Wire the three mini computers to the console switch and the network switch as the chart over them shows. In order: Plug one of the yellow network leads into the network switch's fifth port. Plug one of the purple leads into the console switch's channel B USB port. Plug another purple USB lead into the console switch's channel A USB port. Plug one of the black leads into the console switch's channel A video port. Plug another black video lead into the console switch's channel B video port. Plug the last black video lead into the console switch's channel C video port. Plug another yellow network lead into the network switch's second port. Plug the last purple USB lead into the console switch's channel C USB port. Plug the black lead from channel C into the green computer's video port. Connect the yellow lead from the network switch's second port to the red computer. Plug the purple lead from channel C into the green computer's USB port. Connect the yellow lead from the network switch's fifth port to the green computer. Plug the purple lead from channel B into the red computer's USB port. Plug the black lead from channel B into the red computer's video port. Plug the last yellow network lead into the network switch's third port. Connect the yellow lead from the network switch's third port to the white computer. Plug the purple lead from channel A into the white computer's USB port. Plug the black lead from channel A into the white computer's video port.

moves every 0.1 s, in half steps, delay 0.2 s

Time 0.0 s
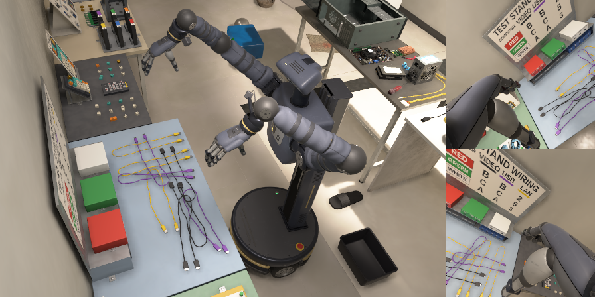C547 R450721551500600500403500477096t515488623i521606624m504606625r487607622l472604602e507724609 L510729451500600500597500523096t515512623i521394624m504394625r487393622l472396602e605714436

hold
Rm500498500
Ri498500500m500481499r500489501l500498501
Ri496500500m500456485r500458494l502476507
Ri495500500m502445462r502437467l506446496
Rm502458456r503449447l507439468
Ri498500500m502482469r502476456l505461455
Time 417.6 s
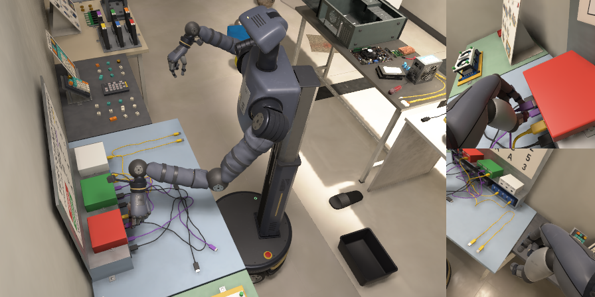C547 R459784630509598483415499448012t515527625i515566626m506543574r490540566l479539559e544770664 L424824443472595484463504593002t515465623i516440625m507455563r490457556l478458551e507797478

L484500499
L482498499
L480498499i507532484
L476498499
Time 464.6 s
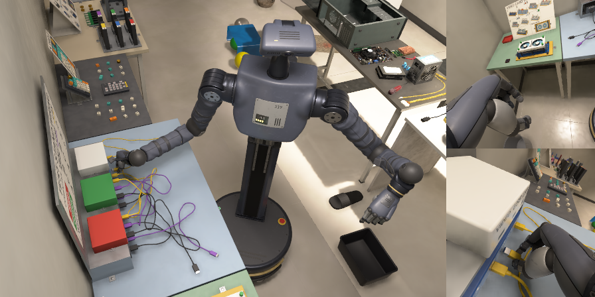C547 R394845529466594494462492592002t515536624i516559626m507545563r490543556l478542551e483803559 L637783429484598512562500578016t515475624i515430625m506457574r490460566l479461560e672782504

R496500502
R496500500
R494500498
R494500498
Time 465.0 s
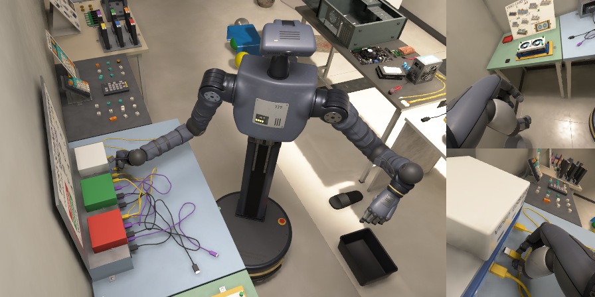C547 R393846530466594494462492592002t515536624i516559626m507545563r490543556l478542551e483803559 L637783429484598512562500578016t515475624i515430625m506457574r490460566l479461560e672782504

R494500498
R496500498
R496500498
R494498498
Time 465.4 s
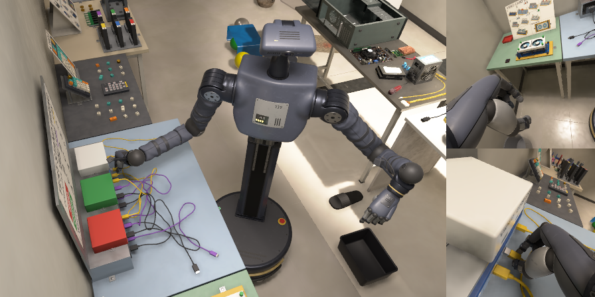C547 R392846529466594494462492592002t514536624i516559626m507545563r490543556l478542551e482803559 L637783429484598512562500578016t515475624i515430625m506457574r490460566l479461560e672782504

hold
hold
Rt504517494
hold
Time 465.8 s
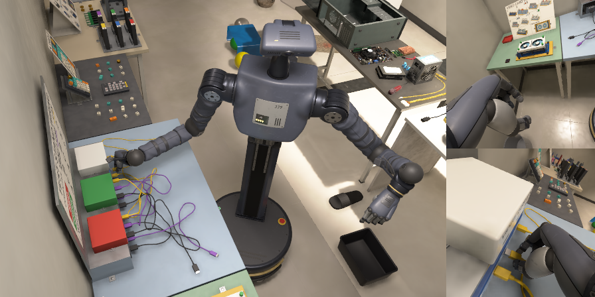C547 R392846529466594494462492592001t513536624i515559626m507545563r490543556l478542551e481803558 L637783429484598512562500578016t515475624i515430625m506457574r490460566l479461560e672782504

R496500496500500500500t505521492i504478491
R496498496502502494500t507530486i507468485m500499501r500499501l500500501
R494494494503506488500t507534483i507465482
R494492492505506484500
R492492490505506484500t508533484m500500499r500501499
R490492490503506486500l500500499
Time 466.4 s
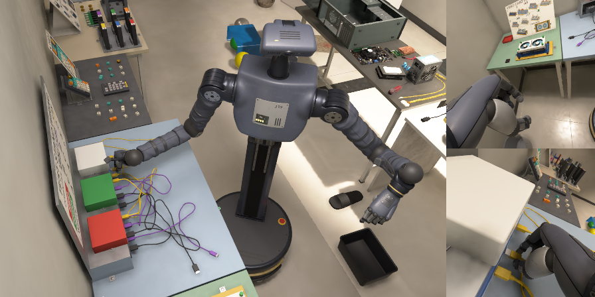C547 R391845529472596497465493593000t513537624i516559626m507545563r490543557l478542551e478803555 L637783429484598512562500578016t515475624i515430625m506457574r490460566l479461560e672782504

R490492490503506488500
R488494489502504492500
R485496487500502494500
R488498489
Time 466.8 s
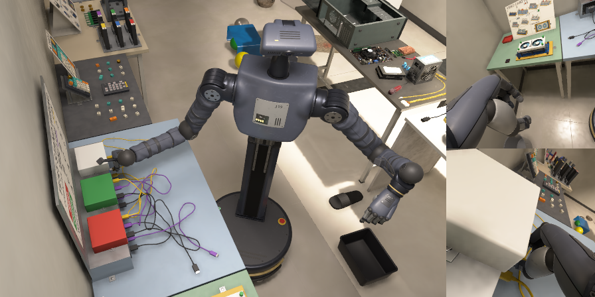C547 R391844529482598501468493595000t513537624i516559627m507545563r490543556l478542551e473802551 L637783429484598512562500578016t515475624i515430625m506457574r490460566l479461560e672782504

R485498487
R483498485
R479498485500498502500
R479500485t510531484i508463481
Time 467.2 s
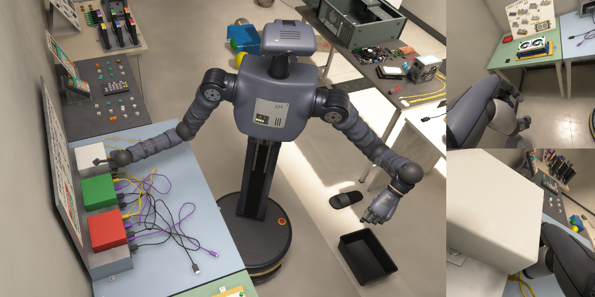C547 R390843528485599502470493595000t512538624i515560627m507545563r490543556l478542551e471802549 L638783430484598512562501578016t515475624i515430625m506457574r490460566l479461560e672782504

R479500481t507530485i508462480
hold
hold
R488500489
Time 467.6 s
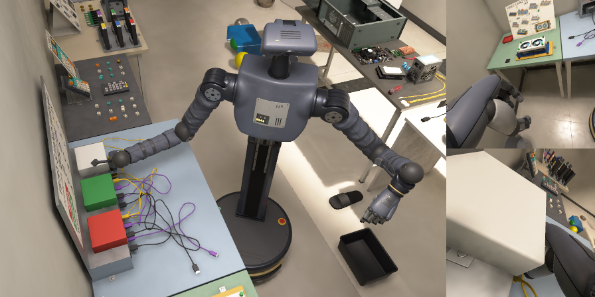C547 R389843527485599503470493595000t511539623i515561627m507545563r490543556l478542551e469801547 L638783430484598512562501578016t515475624i515430625m506457574r490460566l479461560e672782504

hold
R488500491t506523490i506470487
R492500494498498500500t502508497i502489497
R498500498500500500500t500499500i500501500
R500502500t500498500i500502500
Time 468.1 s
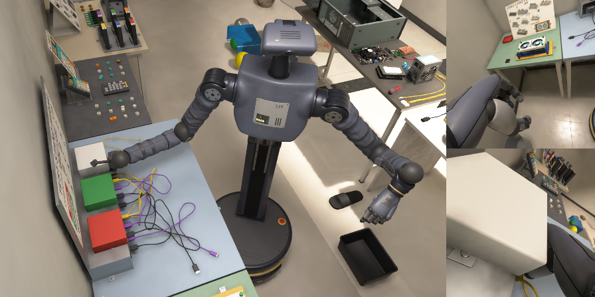C547 R389843527485599503470493595000t511539623i515561627m507545563r490543556l478542551e469801547 L638783430484598512562501578016t515475624i515430625m506457574r490460566l479461560e672782504

Rt501497500i500503499
R502500500t501496500i500503499
Rt502490501i499508499m500499505r500498504l501498504e496498508
R504492502t503492501i500505499m500499504r500499503l500499503
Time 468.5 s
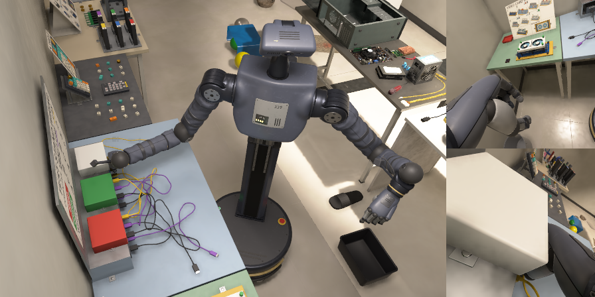C547 R388843526485599503470493595003t510536623i515564627m507545563r490543556l478542551e470801548 L637783429484598512562500578016t515475624i515430625m506457574r490460566l479461560e672782504

R506484504t503494501i500502499m500499507r500498507l501498506
R514468505500494500500t503495501i500498500r500499504l501499503
R520452507500488500500t501498500i500498500r500500504l501500502
R528432511500482500500m500500502r500500502l500500502
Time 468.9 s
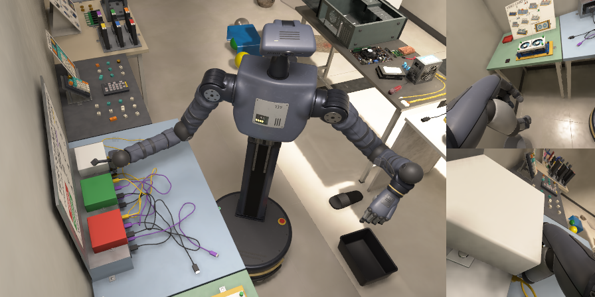C547 R390841527485599502469493595014t514527624i515569625m507543568r490541561l478540555e470801551 L637783429484598512562500578016t515475624i515430625m506457574r490460566l479461560e672782504

R535418515500474500500m500500502r500500502
R539408522500462500500r500500502l500499502e517482577
R543408530500450498500m499500502r500500502l500500502
R542438540500442498500m499500502r500499501
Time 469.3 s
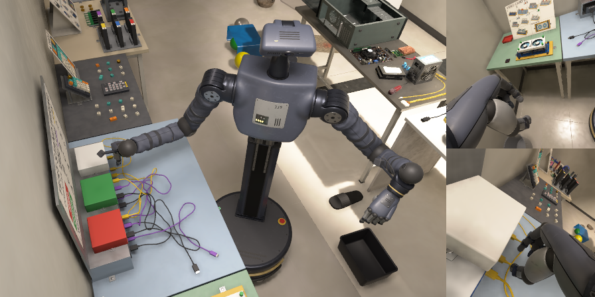C547 R396825529484599500454493588014t515526624i515568626m507543571r490541564l478539558e474799563 L637783429484598512562500578016t515475624i515430625m506457574r490460566l479461560e672782504

R536474547500438498500r500499501l501500501
R532494549502436496500m500501502e571450609
R530498549502436496500e575434607
R530500549500438498500e576422599
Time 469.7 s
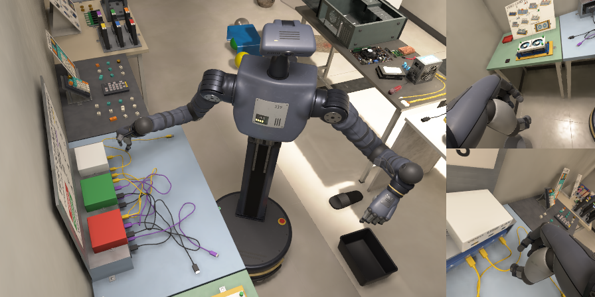C547 R405814538487599494420493560014t515526624i515568626m506543573r490540566l479539560e486791585 L637783429484598512562500578016t515475624i515430625m506457574r490460566l479461560e672782504

R530502549498438498500
R530504549500436498500e573416573 L500500500
R530504549500436498500e572432549
R530508551500436498500e563446531
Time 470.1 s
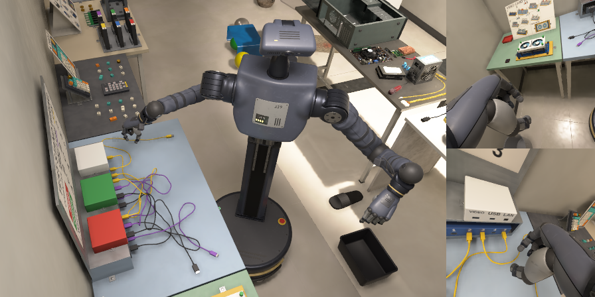C547 R411814547493599490403495523015t515526624i515568626m506544574r490540566l479539560e498778600 L637783429484598512562500578016t515475624i515430625m506457574r490460566l479461560e672782504

R528512551500436498500e549452524
R528516551500438498500e535460517
R528518551500438500500e524478507
R528520549502436500500e516506495
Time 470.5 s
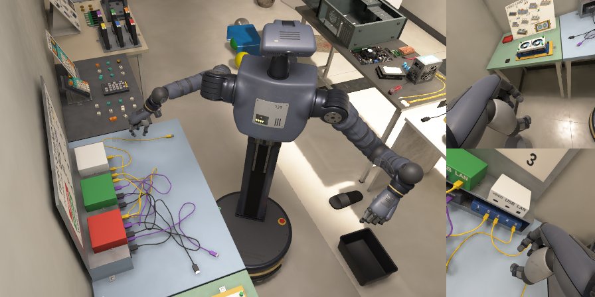C547 R419816558500599489405497469015t515526624i515568626m506544574r490540566l479539560e513763609 L637783429484598512562500578016t515475624i515430625m506457574r490460566l479461560e672782504

R528522547502436500500e507530484
R530524545500436500500e497544474
R530528547502434500500e487550473
R530532547502434500500e477548473
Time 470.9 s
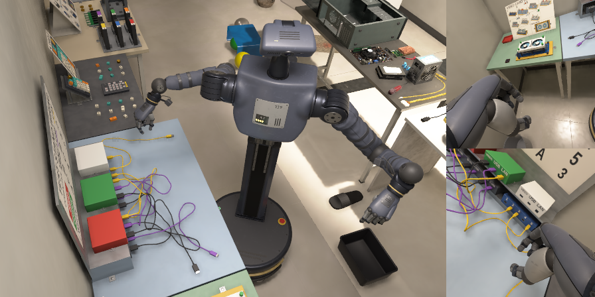C547 R425820569505600492429497430015t515526624i515568626m506544574r490540566l479539560e515767606 L637783429484598512562500578016t515475624i515430625m506457574r490460566l479461560e672782504

R530532547502434500500e469536481
R532532547504436500500e465524485
R532534547504436500500e466508497
R530536543504438500500
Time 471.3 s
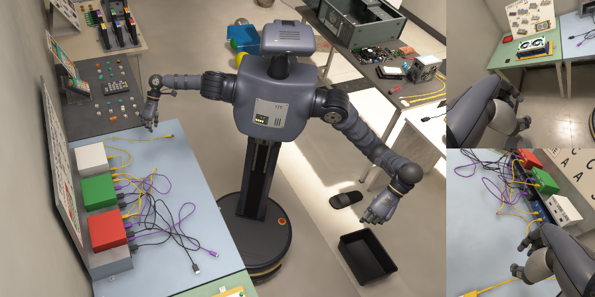C547 R432827580507600496470498405015t515526624i515568626m506544574r490540566l479539560e510776602 L637783429484598512562500578016t515475624i515430625m506457574r490460566l479461560e672782504

R526542541504446500500
R517552529504460500500
R511560518502476500500
R506552506500488500500
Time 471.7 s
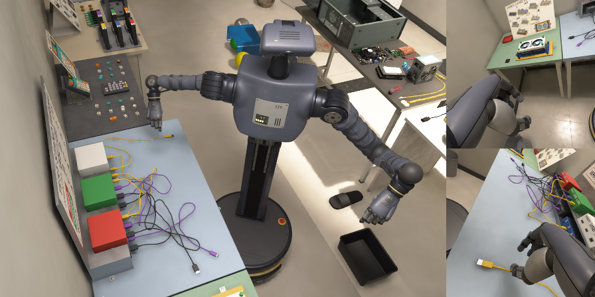C547 R438834588507600500508499400015t515526624i515568626m506544574r490540566l479539560e505774603 L637783429484598512562500578016t515475624i515430625m506457574r490460566l479461560e672782504

R502538502
R500520500
hold
hold
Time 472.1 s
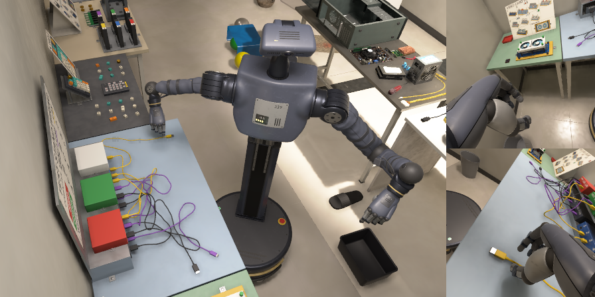C547 R440845590507600501520500402015t515526624i515568626m506544574r490540566l479539560e501777602 L637783429484598512562500578016t515475624i515430625m506457574r490460566l479461560e672782504

R508502502
R516506503502498500500
R520510503502496500500
R520512503500496500500
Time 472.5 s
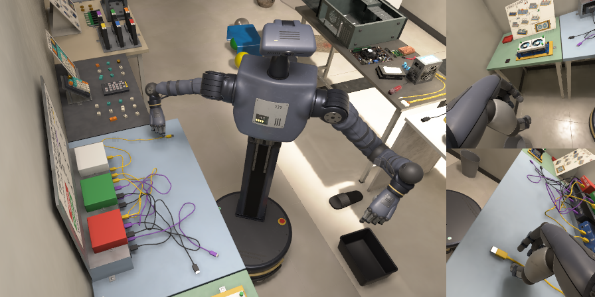C547 R440845590507600501520500402015t515526624i515568626m506544574r490540566l479539560e502777602 L637783429484598512562500578016t515475624i515430625m506457574r490460566l479461560e672782504

R516516501500496500500
R510520502
R502520500
R500516500
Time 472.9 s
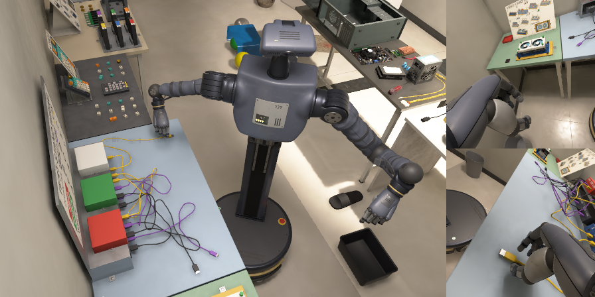C547 R445849591507600502523501403015t515526624i515568626m506544574r490540566l479539560e505777601 L637783429484598512562500578016t515475624i515430625m506457574r490460566l479461560e672782504

R500514500
R500512500
hold
hold
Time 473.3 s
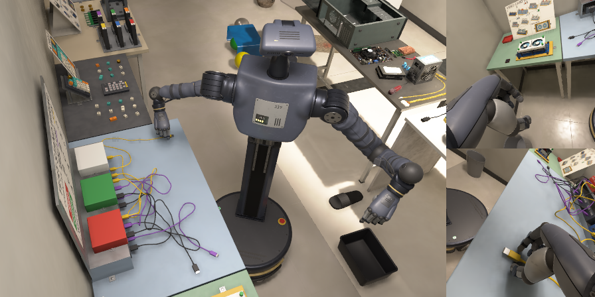C547 R445852591507600502523501403015t515526624i515568626m506544574r490540566l479539560e504778600 L637783429484598512562500578016t515475624i515430625m506457574r490460566l479461560e672782504

hold
Rt500504500i500496500
Ri500495500
Rt500504500
R500506502t500504500i500494500
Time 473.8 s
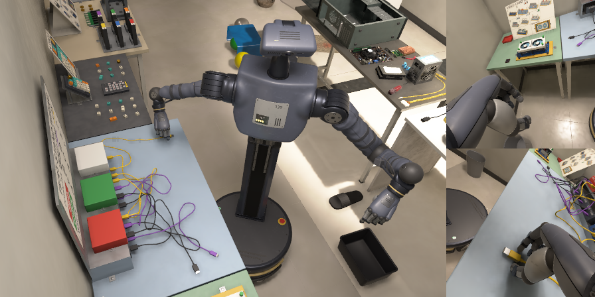C547 R445852591507600502523500403014t515527624i515567625m506544574r490540566l479539560e504778600 L637783429484598512562500578016t515475624i515430625m506457574r490460566l479461560e672782504

Ri500494500
Rt500503500i501493499
Rt500504500i501491499
Ri501492499
